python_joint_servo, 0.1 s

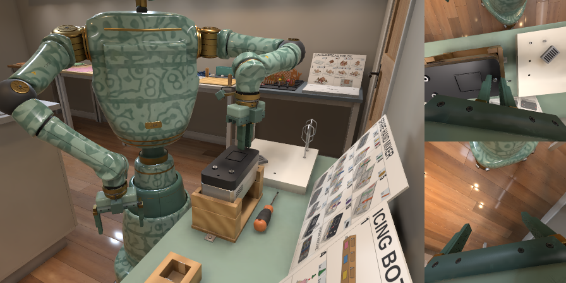R joints 77 24 -125 91 -130 58 -113, 387 -140 717, 0 0 -100, 0 100 0, 110. L joints 90 50 -91 109 116 -103 117, 453 232 975, 0 0 -100, -44 90 0, 18. Torso joints 355. Base. Camera 1118 -67 1283, -88 27 -38, 29 96 0
right.servo_j([1.342, 0.415, -2.189, 1.589, -2.262, 1.006, -1.977])
right.gripper.move(0.110)
left.servo_j([1.564, 0.876, -1.591, 1.897, 2.032, -1.799, 2.038])
left.gripper.move(0.018)
torso.move(0.355)
base.move(0.000, 0.000, 0.000)

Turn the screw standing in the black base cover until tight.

right.servo_j([1.337, 0.413, -2.189, 1.582, -2.261, 1.003, -1.979])
left.servo_j([1.588, 0.876, -1.627, 1.889, 2.035, -1.766, 2.494])
torso.move(0.357)
